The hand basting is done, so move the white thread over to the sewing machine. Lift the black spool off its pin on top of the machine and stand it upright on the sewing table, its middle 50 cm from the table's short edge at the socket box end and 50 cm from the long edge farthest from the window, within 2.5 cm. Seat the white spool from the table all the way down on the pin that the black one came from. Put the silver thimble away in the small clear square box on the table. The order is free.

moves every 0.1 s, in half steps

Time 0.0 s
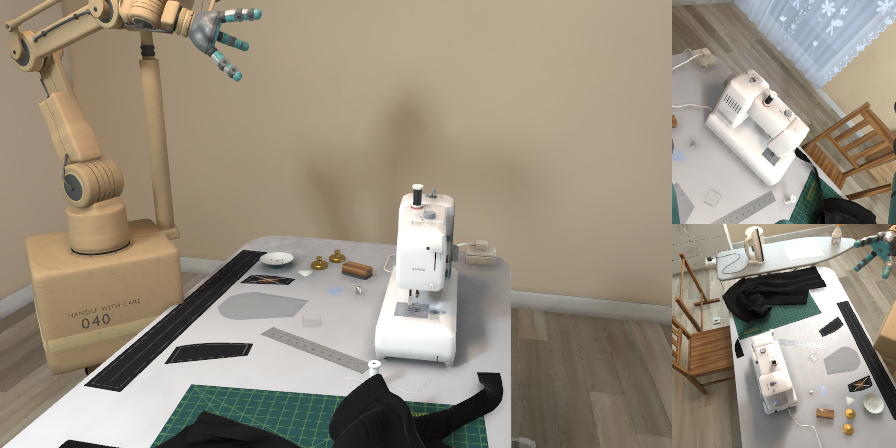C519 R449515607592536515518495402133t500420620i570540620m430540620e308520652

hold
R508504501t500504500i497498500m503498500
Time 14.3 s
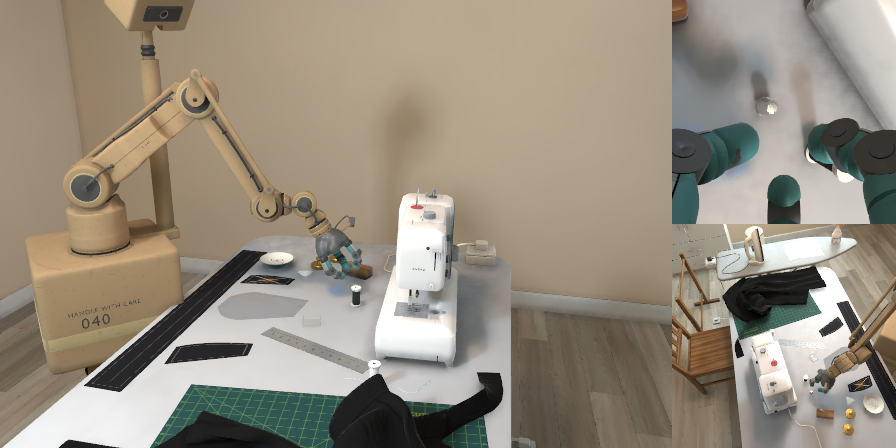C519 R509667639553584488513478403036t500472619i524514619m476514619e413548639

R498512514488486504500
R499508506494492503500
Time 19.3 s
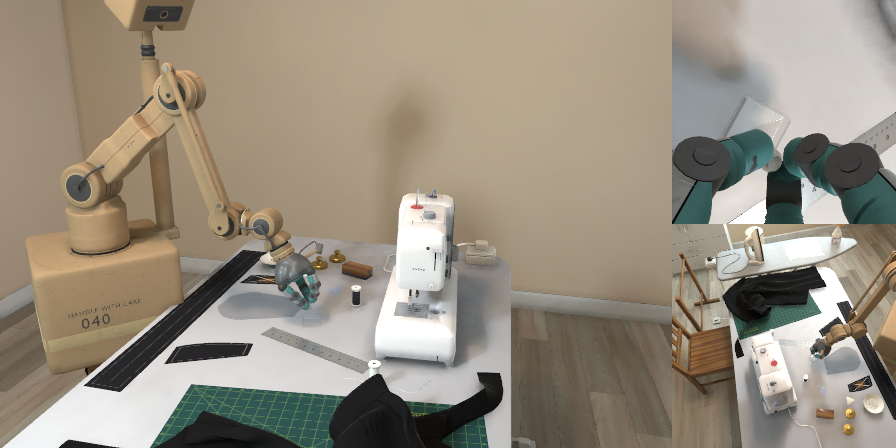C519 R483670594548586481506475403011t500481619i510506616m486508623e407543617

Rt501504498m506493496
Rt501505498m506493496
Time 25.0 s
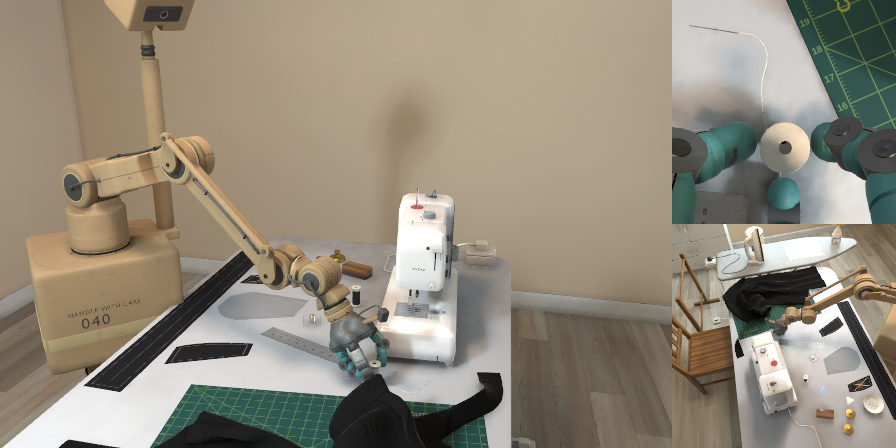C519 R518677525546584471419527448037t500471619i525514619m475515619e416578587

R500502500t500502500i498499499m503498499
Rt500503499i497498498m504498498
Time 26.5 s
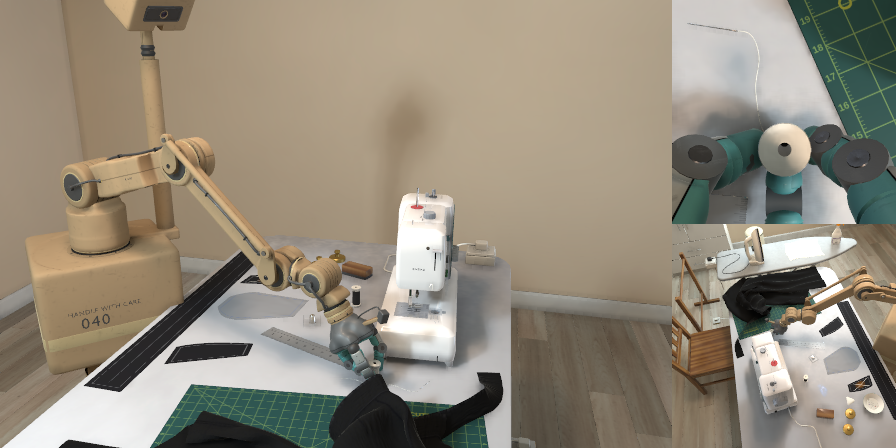C519 R518677525546584471419527448013t500480619i518510622m492505615e416579587

R500478500
R498468500
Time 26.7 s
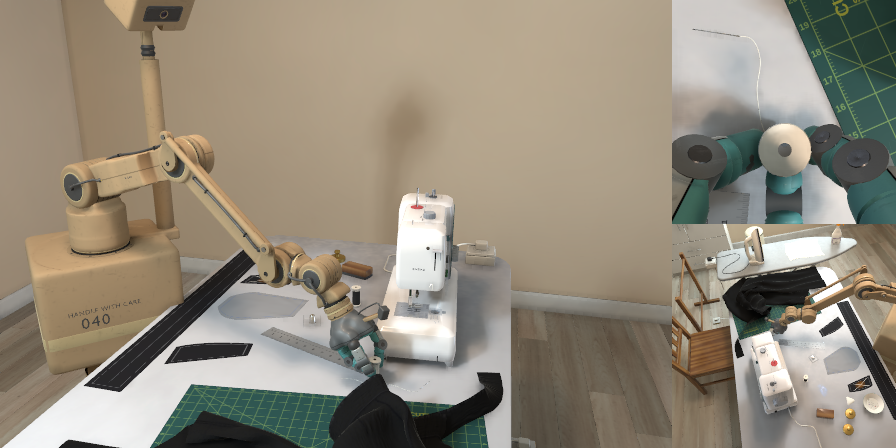C519 R518675525546584471419527448013t500480619i518510622m492505615e415577587

R498464500
R498470500
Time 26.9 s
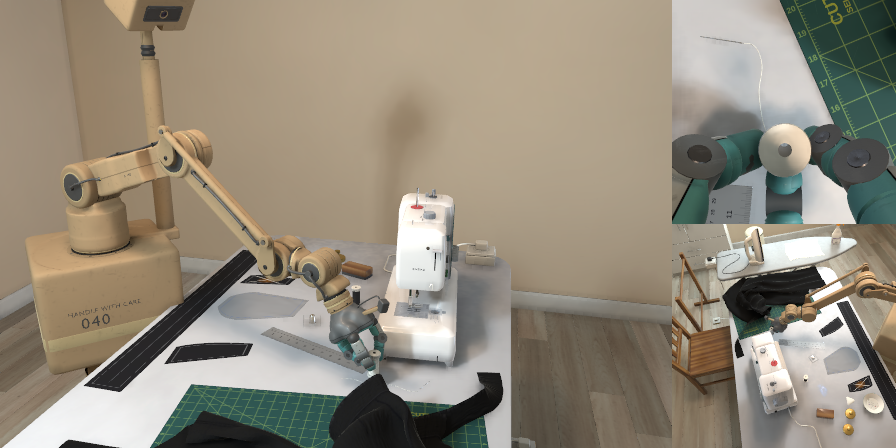C519 R518671525546584471419527448013t500480619i518510622m492505615e414574588

R500478500
hold
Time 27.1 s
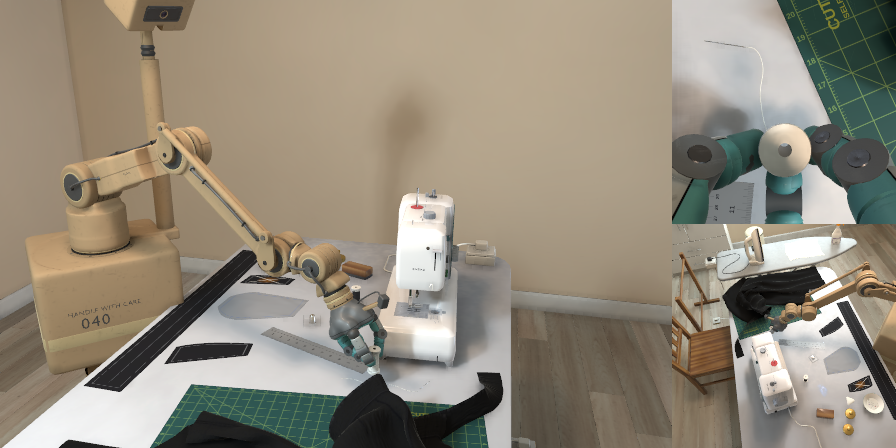C519 R518669525546584471419527448013t500480619i518510622m492505615e414573588

hold
hold
hold
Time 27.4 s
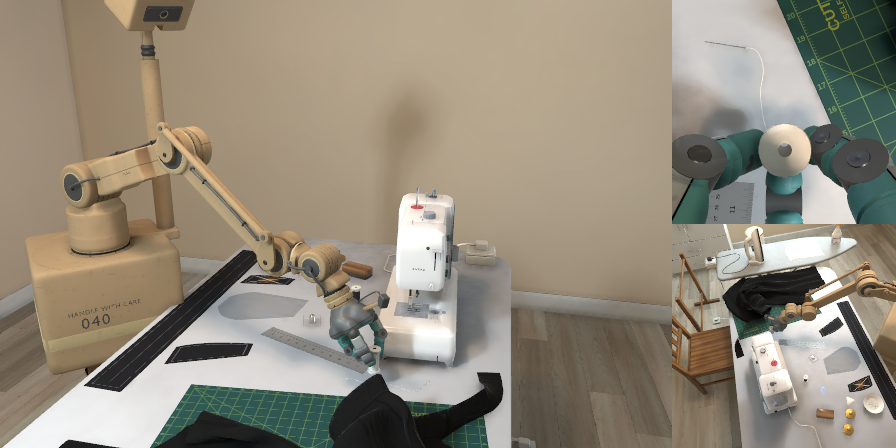C519 R518669525546584471419527448013t500480619i518510622m492505615e414572588

R498482500
R500462500
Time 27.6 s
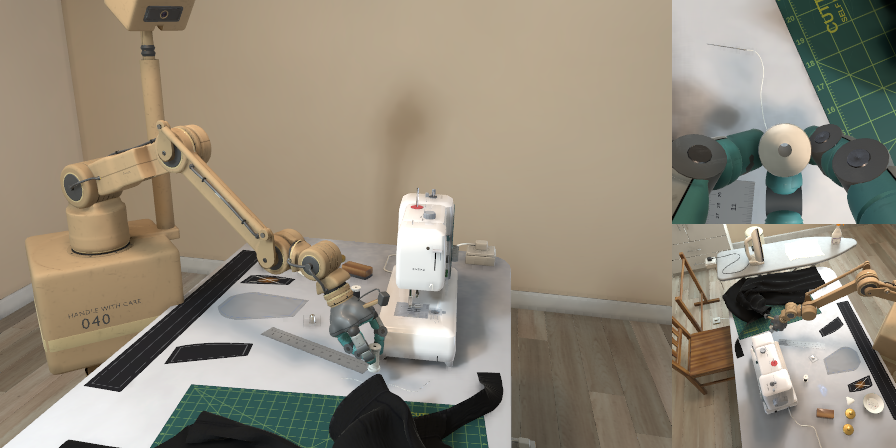C519 R518666525546584471419527448013t500480619i518510622m492505615e414571588

R500436502500496498500
R501416506500494498500i490493492m499499500
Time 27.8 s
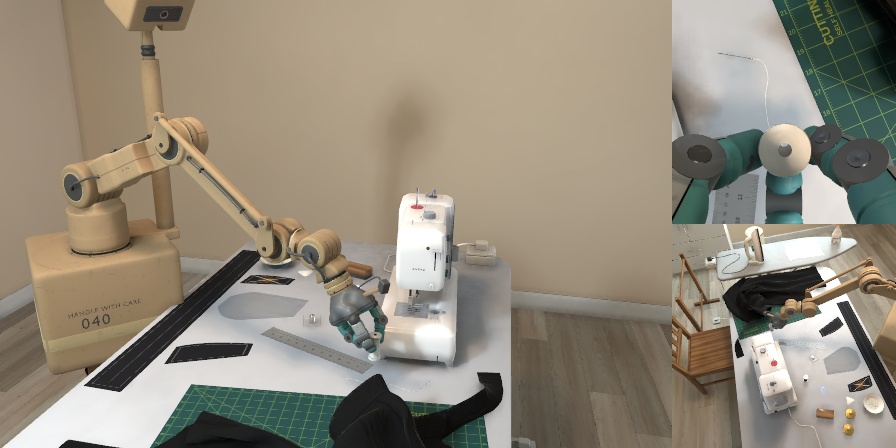C519 R518659525547584472420527447013t500480619i518510622m492505615e412567589

R501400508500492500500
R502394512500490500500
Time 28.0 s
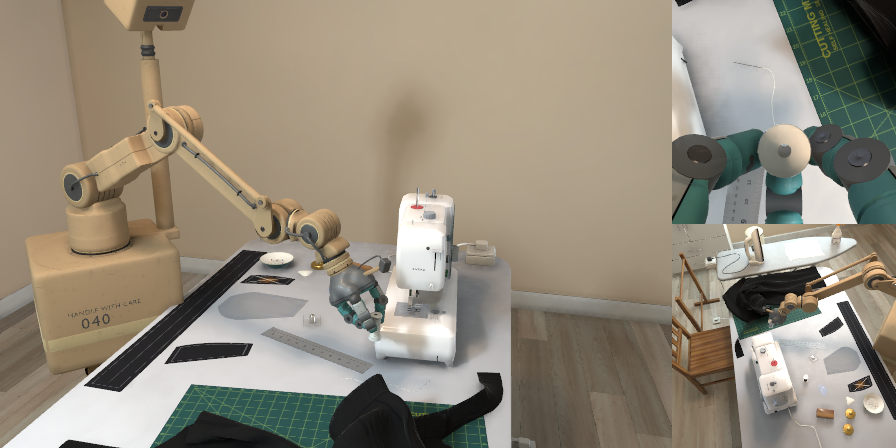C519 R518647526548584474422527444013t500480619i518510621m492505615e410561591

R505394515500490500500
R506396521500492498500
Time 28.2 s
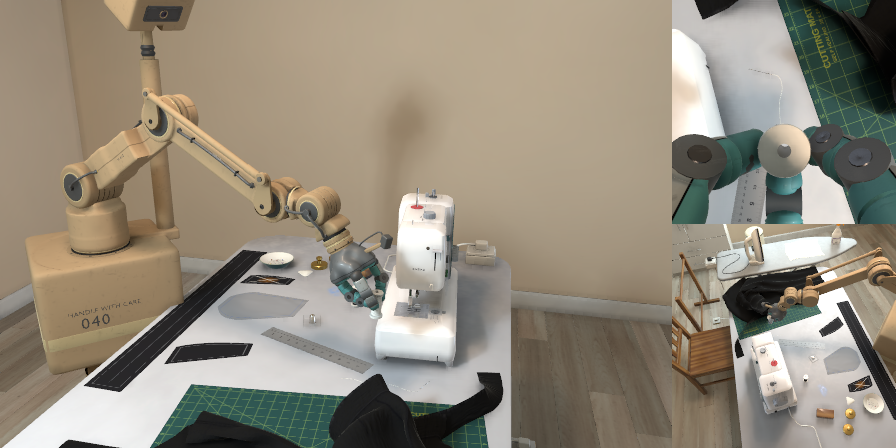C519 R519635528549584476424527441013t500480619i518510621m492505615e407555593

R509398527500492498500t500504498i490493493m500499500
R511398531500490500500i490493493m500499500
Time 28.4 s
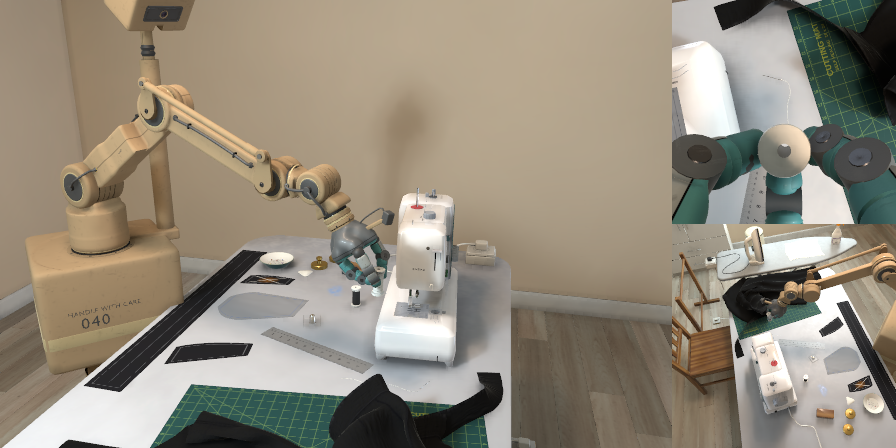C519 R520624531550584477426528439013t500480619i518510621m492505615e404549595

R514402536500490500500i490493493m500499500
R515404544500490498500i490493493m499499500
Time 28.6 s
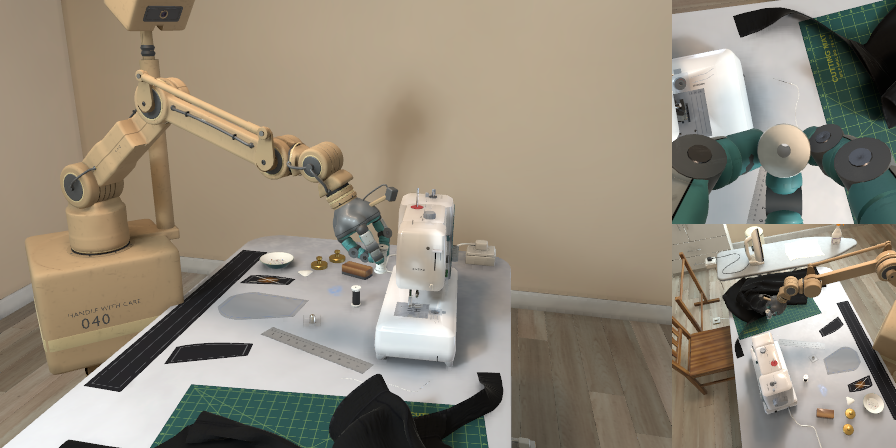C519 R522613535551584479428528436013t500480619i518510621m492505615e402546598

R517408552500490498500i490493493m499499500
R520414558500490498500i490492493m499499500
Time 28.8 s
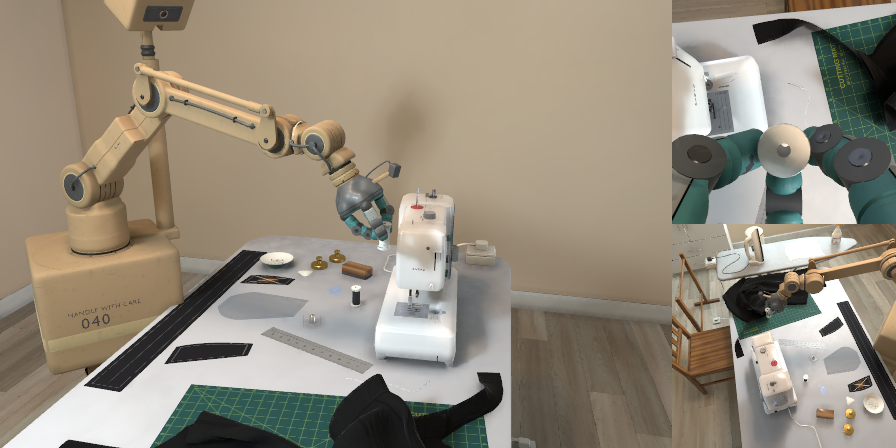C519 R524603541552584481431528433013t500480619i518510621m492505615e401542601

R525420565500490500500i490492493m500499500
R526426571500492500500i490492493m500498500
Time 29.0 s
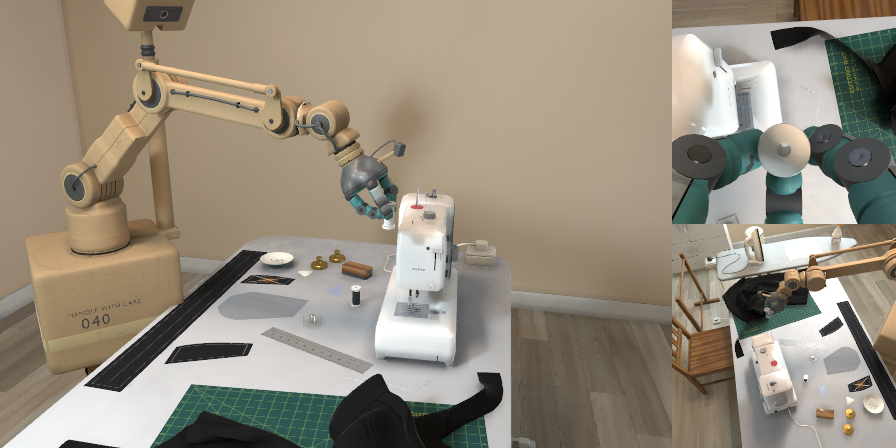C519 R527595548552584483433528431013t500480619i518510621m492505615e400540604

R527434579500492498500i490492493m500498500
R530442584500490498500i490492493m499498500
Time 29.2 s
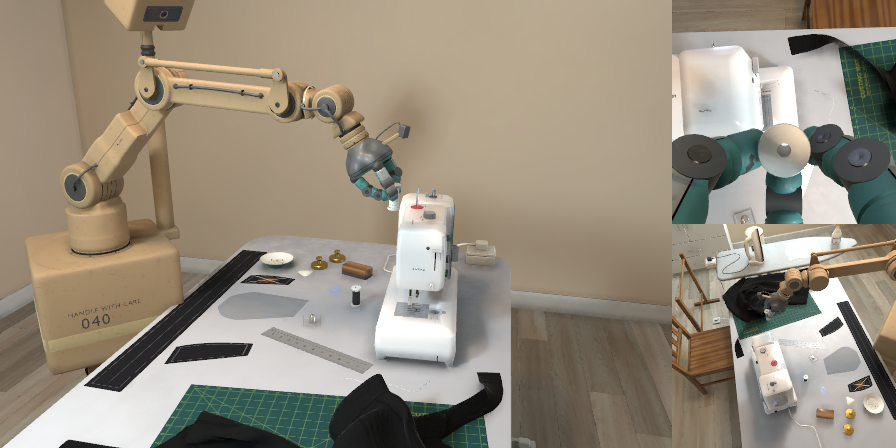C519 R530588557553583484435528429013t500480619i518510621m492505615e400539607

R533454590500490498500i490492493m499498500
R534464594500490500500i490492493m499498500
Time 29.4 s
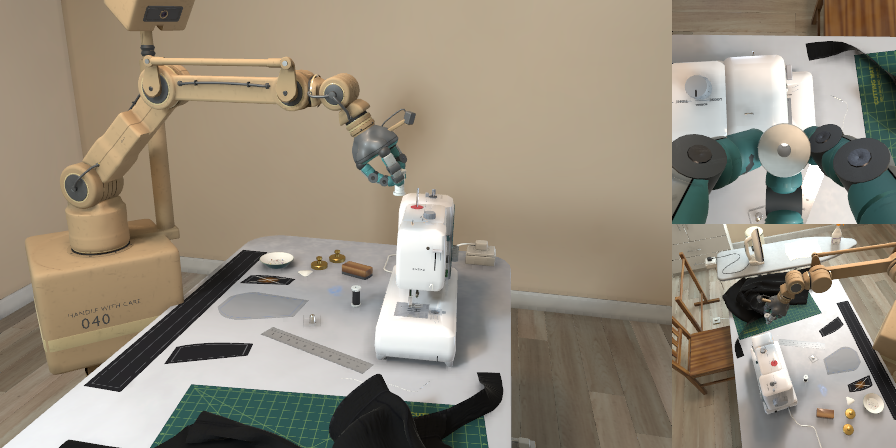C519 R534583567554583486438528426013t500480619i518510621m492505615e401539610

R534474596500490500500i490492493m499498500
R535482598500490498500i490492493m499498500
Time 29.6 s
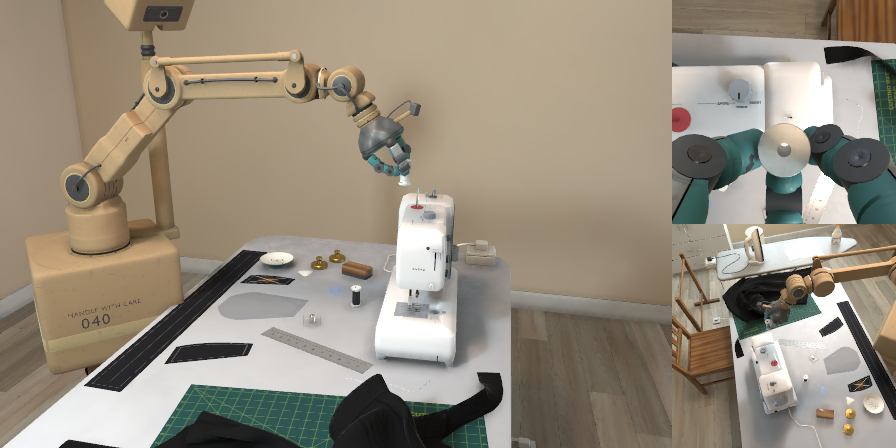C519 R538580578554583488441528424013t500480619i518510621m492505615e403539614

R537494599500490498500i490492493m499498500
R535504598500492500500i490492492m499498499
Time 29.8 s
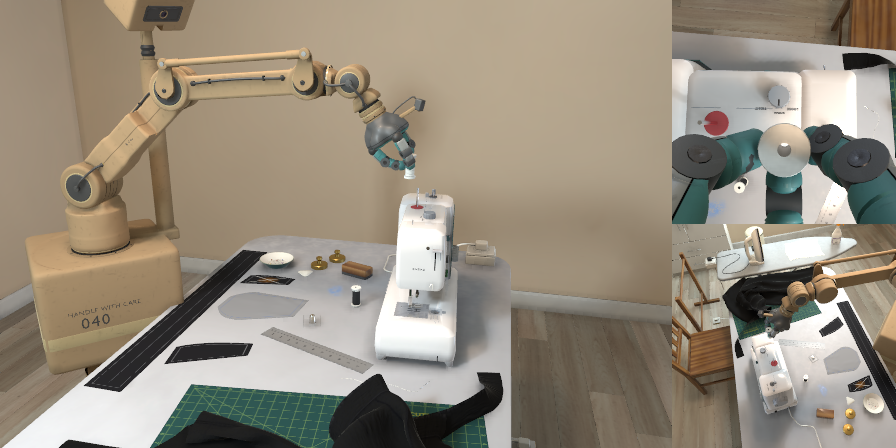C519 R542580589555583490444527422013t500480619i518510621m492505615e405540617

R531512588500492500500i490492492m499498499
R527518575500492498500i490492492m499498499
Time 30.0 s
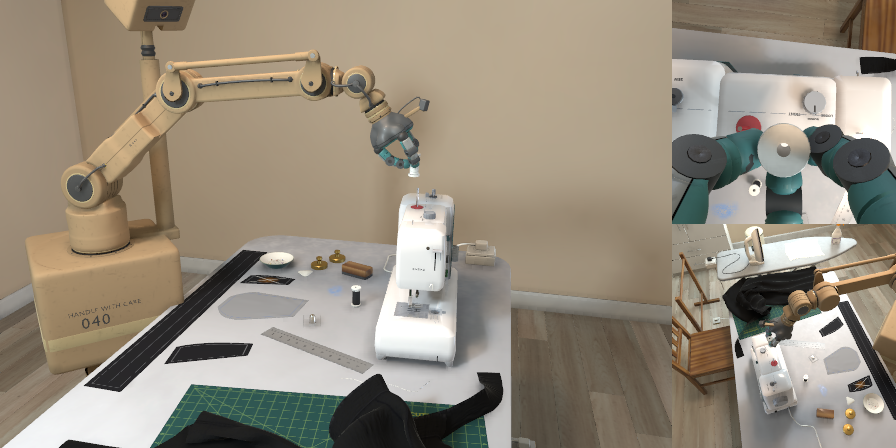C519 R545582598555583491446527420013t500479619i518510621m492505615e408542621

R519520556502494498500i491492493m499498500
R515522538i491492493m500498500
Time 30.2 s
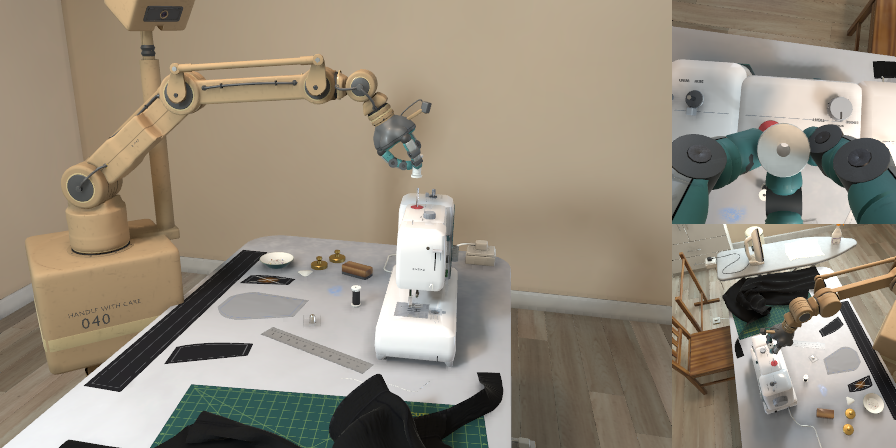C519 R548584604556583493448528420013t500479619i518510621m491505615e409544623

R508522523i491492493m500498500
R504518513i491492493m499498500
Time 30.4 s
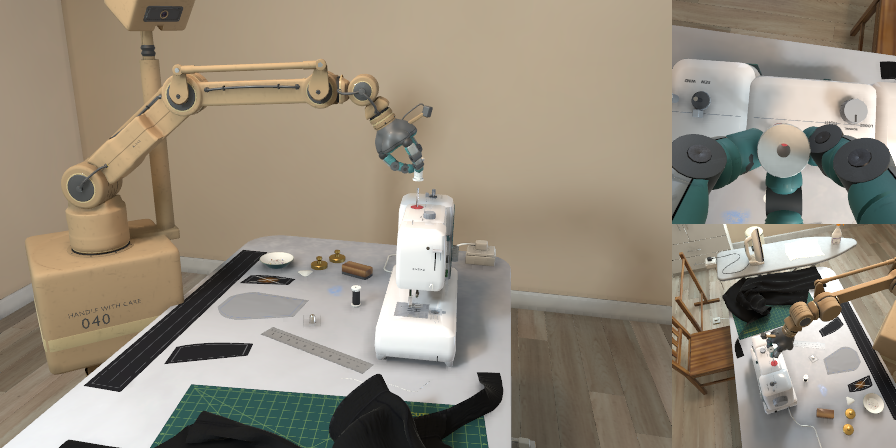C519 R549587606556583493448528420013t500479619i518510621m492505615e410544624

R501510506i491492493m499498500
Ri491492493m499498500
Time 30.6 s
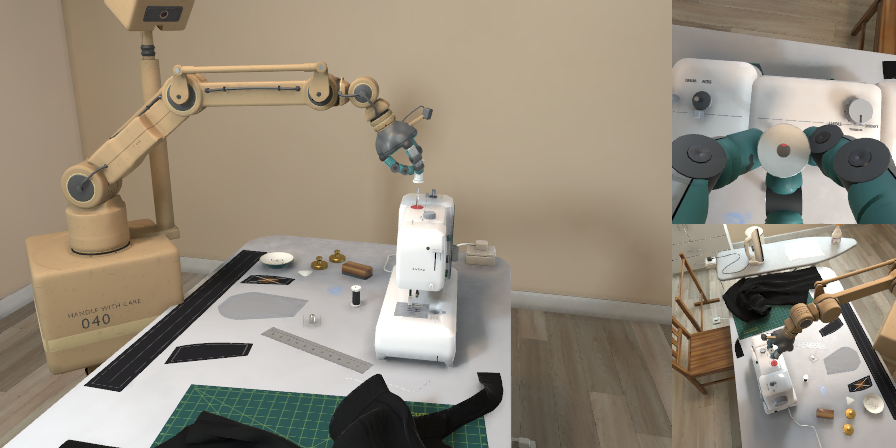C519 R549588606556583493448528420013t500479619i518510621m492505615e410545624

Ri491492493m499498500
Ri491492493m499498500
Ri491492493m499497500
R498498500i491492493m499497500
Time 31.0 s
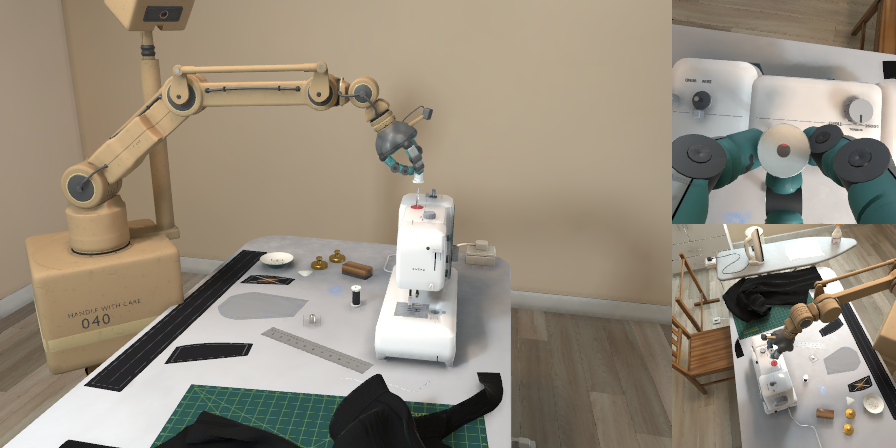C519 R549588606556583493448528420013t500479619i518510621m492505615e410545624

Ri491492493m499497499
R498506500i491492493m499497499
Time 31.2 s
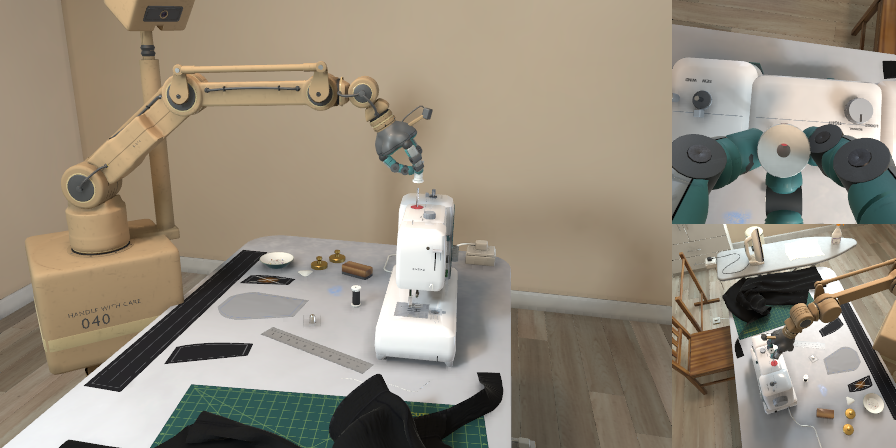C519 R549588606556583493448528420013t500479619i518510621m492505615e410544624

R498512500i491492493m499497499
R500514500i491492493m499497500
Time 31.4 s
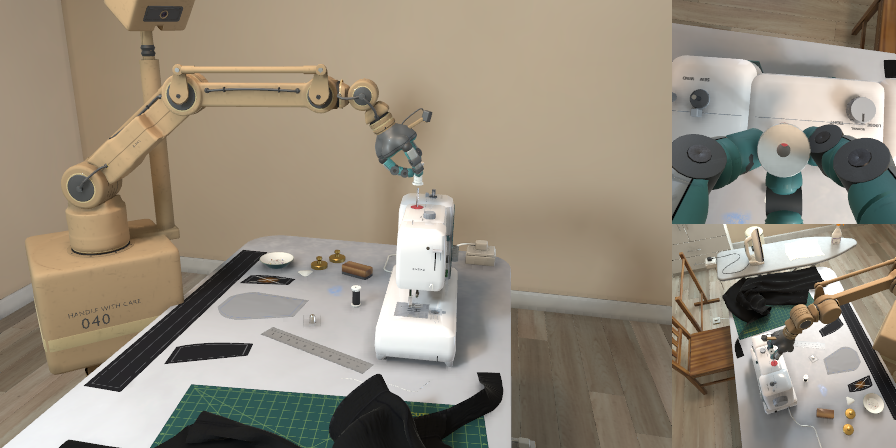C519 R549590607556583493448528420013t500479619i518510621m492505615e410544624

R498514500i491492493m499497500
R498512500i491492493m499497500
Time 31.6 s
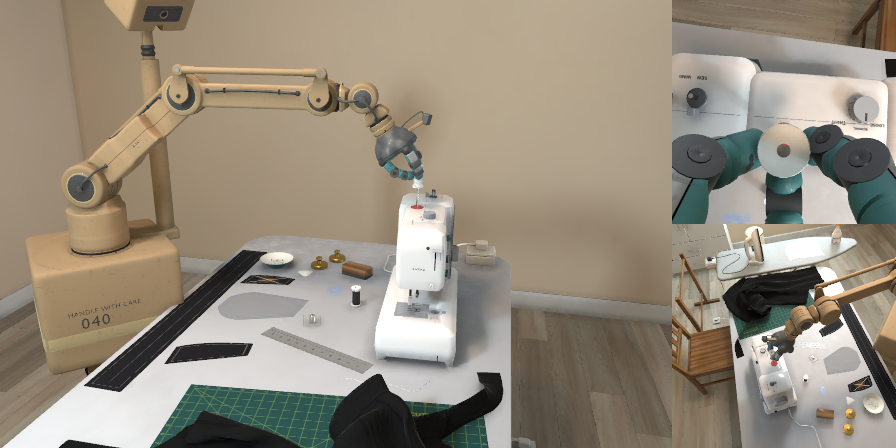C519 R548591607556583493448528420013t500479619i518510621m492505615e410544624

R498510500i491492493m499497500
R500512500t500504498i491492493m499497500
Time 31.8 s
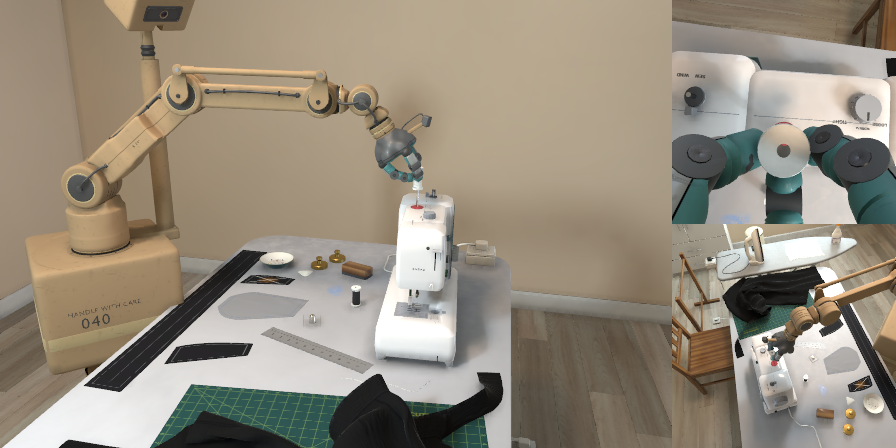C519 R548593607556583493448528420013t500479619i518510621m492505615e410544624

R500510500i491492493m499497499
Ri492492493m499497499
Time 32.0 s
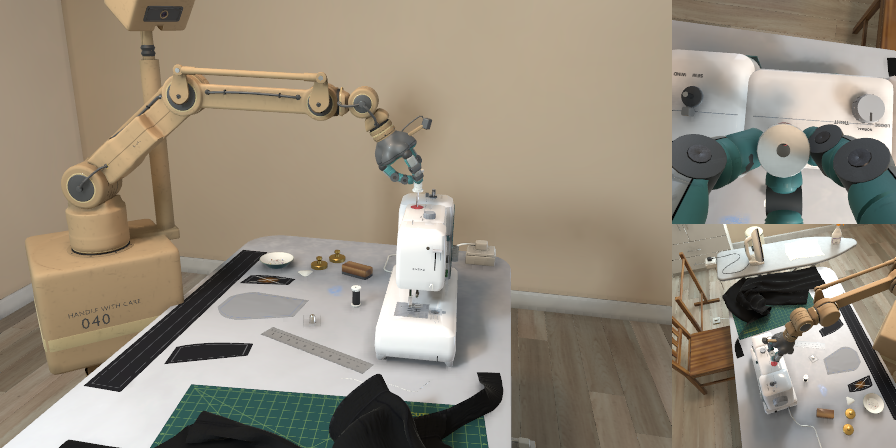C519 R549594607556583493448528420013t500479619i518510621m492505615e410544624

R498500500i492492493m499497499
Ri492492493m499497500
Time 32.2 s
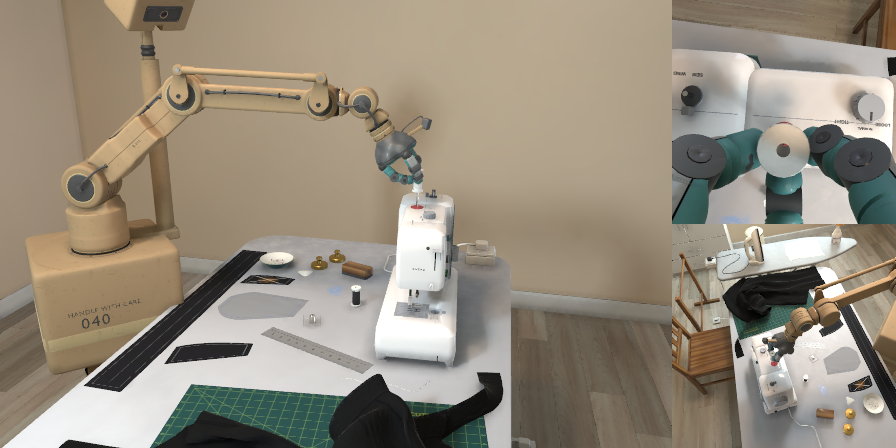C519 R548594607556583493448528420013t500479619i518510621m492505615e410544624

Ri492492494m498497500
R500500500i492492494m498497500
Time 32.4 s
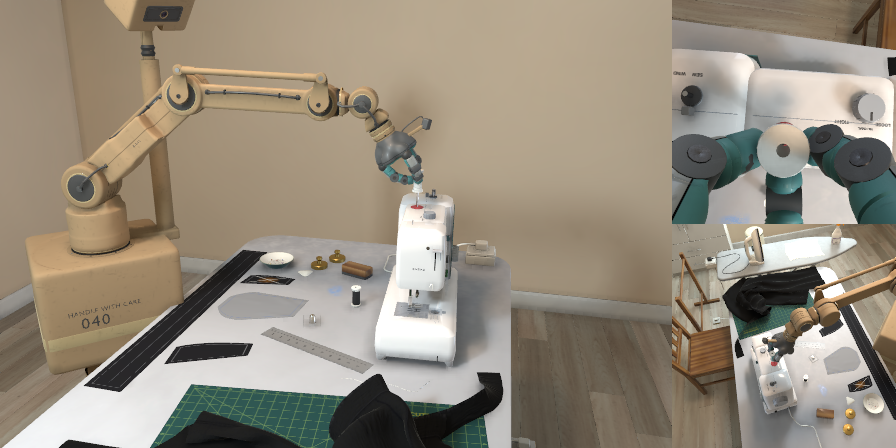C519 R548594607556583493448528420013t500479619i518510621m492505615e410544624

R500510500i492492494m498497500
R500522500t500505498i492491494m498497500
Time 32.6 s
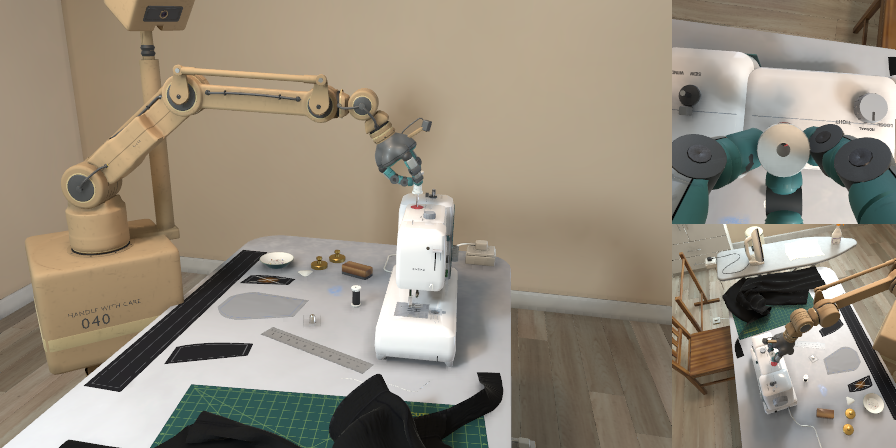C519 R549596607556583493448528420013t500479619i518510621m492505615e410545624

R500530500i491490493
R498534500i491490493
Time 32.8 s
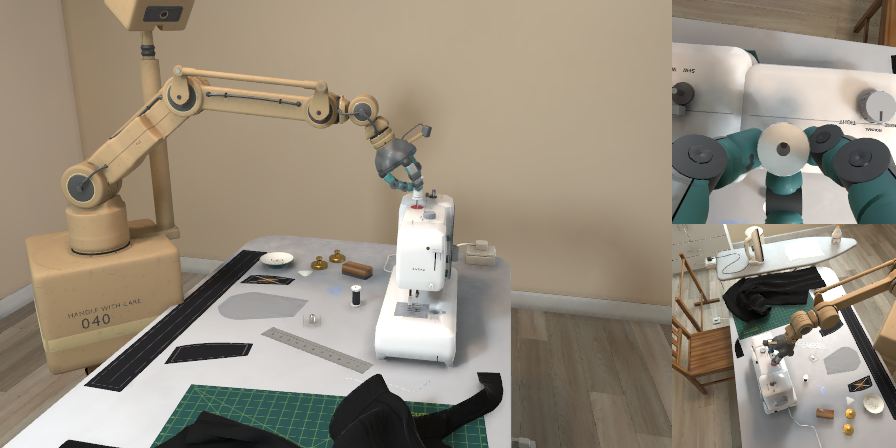C519 R549599607556583493448528420013t500479619i518510621m492505615e410545624

R498532500i491490492
R500526500t500504498i491490493
